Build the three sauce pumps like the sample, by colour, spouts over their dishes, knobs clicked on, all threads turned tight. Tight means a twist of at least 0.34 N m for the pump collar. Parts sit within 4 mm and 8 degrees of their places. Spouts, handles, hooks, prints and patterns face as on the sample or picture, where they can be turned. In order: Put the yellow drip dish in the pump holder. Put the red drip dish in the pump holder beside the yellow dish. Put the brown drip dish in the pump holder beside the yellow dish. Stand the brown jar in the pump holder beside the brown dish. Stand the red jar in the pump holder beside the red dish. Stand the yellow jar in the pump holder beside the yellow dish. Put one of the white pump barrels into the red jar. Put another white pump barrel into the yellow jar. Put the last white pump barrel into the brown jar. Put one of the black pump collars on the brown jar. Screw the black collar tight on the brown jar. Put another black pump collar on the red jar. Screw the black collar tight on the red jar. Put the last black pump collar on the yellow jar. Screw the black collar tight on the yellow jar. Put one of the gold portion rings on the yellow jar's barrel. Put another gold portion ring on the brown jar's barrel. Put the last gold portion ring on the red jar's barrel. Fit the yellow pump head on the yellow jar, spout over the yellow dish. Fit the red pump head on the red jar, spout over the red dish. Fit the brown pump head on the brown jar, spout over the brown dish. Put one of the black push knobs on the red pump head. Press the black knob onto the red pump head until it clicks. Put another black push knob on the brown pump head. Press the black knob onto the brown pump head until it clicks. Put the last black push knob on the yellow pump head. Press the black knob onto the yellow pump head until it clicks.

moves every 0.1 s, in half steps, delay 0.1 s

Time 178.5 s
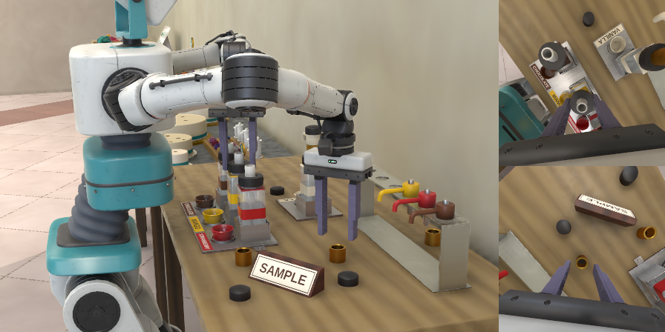C515 R544623574500600500416500554056e502535515 L494603638500600500596500473053e490539713

L499500502500604500500
L500500500500604500500
L500500500502604501500e502506497
L500500500500604500500
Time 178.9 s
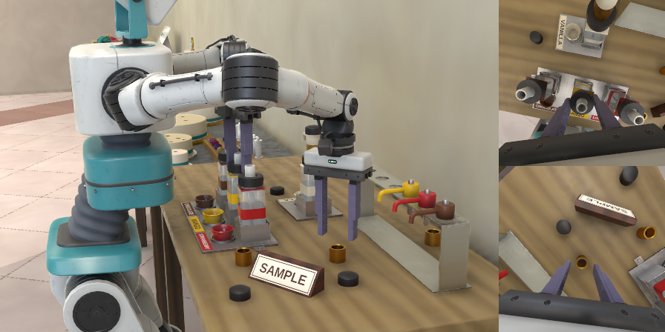C515 R544623574500600500416500554056e502535515 L494603638500600500547500412053e491543713

L499500502500602500500
L499500502500588500500
L500500500500566500500
L500500500503538499500
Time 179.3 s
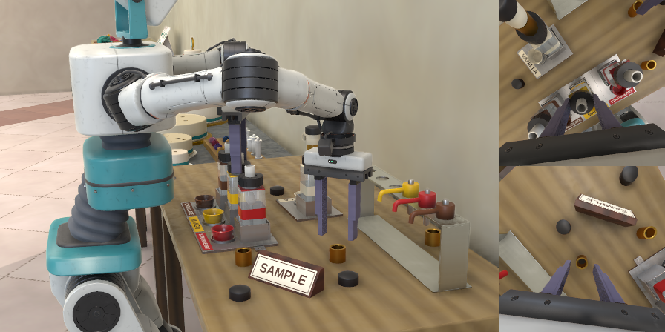C515 R544623574500600500416500554056e502535515 L494603638500600499475499403053e491545713

hold
L497500501500508500500
hold
L497500501500506500515
